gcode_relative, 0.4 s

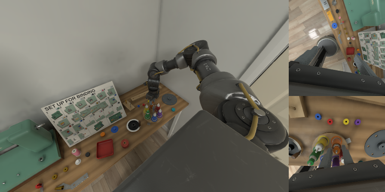R 494 -439 95, 0 0 -100, 25 -97 0, 29. L 380 280 482, 0 0 -100, 78 -62 0, 110. Base. Camera 112 -50 745, 53 -43 -73, -63 -78 0

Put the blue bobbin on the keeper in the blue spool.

T1 G91 G1 X5.5 Y4.5 Z24.7 A0.0 B0.0 C2.0 S37.2
